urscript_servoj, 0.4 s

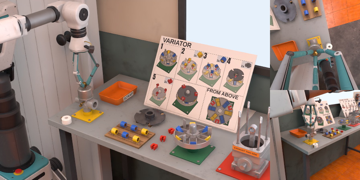R joints 110 16 -92 111 104 -88 -134, 493 81 149, -1 0 -100, -66 -75 0, 13, tips 0 -13 198, 13 6 199, -10 8 199. Torso joints 272. Camera 1702 -989 952, -58 66 -47, 77 64 -5
servoj([1.9222, 0.2825, -1.5989, 1.9377, 1.8083, -1.5278, -2.3406])
rq_move(236)
set_thumb([0.000, -0.013, 0.198])
set_index([0.013, 0.006, 0.199])
set_middle([-0.010, 0.008, 0.199])
set_torso([0.272])

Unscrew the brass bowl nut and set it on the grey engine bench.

servoj([1.9153, 0.2825, -1.5941, 1.9379, 1.8025, -1.5330, -2.4346])
rq_move(255)
set_thumb([0.000, 0.004, 0.192])
set_index([-0.012, -0.006, 0.188])
set_middle([0.012, -0.005, 0.189])
